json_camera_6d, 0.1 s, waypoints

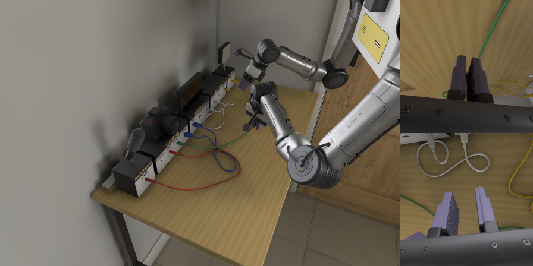R 183 -202 1165, -47 68 57, 35 -45 82, 26. L 225 -36 1063, 6 56 82, -70 -56 44, 6. Base. Camera 1493, -2 -78 -62
{"right": {"position": [0.183, -0.202, 1.165], "rotation": [-0.811, -0.585, 0.026, 0.350, -0.449, 0.822], "gripper": 0.026}, "left": {"position": [0.225, -0.036, 1.063], "rotation": [-0.711, 0.605, -0.358, -0.700, -0.564, 0.438], "gripper": 0.006}, "base": [0.000, 0.000, 0.000]}

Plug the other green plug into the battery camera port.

{"right": {"position": [0.198, -0.180, 1.145], "rotation": [-0.817, -0.576, 0.032, 0.325, -0.414, 0.850], "gripper": 0.026}, "left": {"position": [0.213, -0.046, 1.070], "rotation": [-0.841, 0.520, -0.148, -0.535, -0.762, 0.365], "gripper": 0.000}, "base": [0.000, 0.000, 0.000]}
